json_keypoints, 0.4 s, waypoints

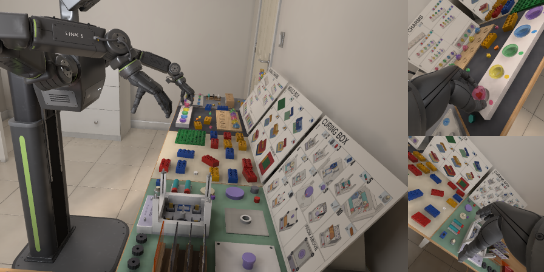R 397 -312 245, 0 0 -100, 100 0 0, 81, tips 13 -10 103, 18 89 104, 3 90 105, -11 90 102, -24 88 86. L 453 529 39, 1 0 -100, -93 37 -1, 19, tips 12 -18 105, 13 -60 105, 5 -37 53, -8 -35 47, -18 -35 43. Base. Camera 545 -1159 515, 1 93 -36, 100 2 8
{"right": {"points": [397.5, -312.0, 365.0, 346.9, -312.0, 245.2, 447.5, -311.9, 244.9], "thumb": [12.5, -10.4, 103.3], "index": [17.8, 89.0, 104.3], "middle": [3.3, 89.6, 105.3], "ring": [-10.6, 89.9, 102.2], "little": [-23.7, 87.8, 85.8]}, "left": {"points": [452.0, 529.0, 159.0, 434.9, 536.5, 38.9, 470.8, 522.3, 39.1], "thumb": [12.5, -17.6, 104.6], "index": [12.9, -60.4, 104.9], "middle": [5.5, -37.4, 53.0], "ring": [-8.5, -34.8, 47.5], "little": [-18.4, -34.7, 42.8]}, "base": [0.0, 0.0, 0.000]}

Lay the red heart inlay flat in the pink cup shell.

{"right": {"points": [397.2, -312.3, 365.0, 346.6, -312.1, 245.2, 447.2, -312.0, 244.9]}, "left": {"points": [451.7, 528.8, 165.7, 440.5, 529.5, 45.7, 464.5, 527.8, 45.8], "thumb": [13.3, -27.7, 102.8], "index": [13.8, -52.3, 103.3], "middle": [5.5, -36.9, 53.6], "ring": [-8.5, -35.8, 46.5], "little": [-18.1, -34.7, 42.7]}, "base": [0.0, -0.1, 0.000]}
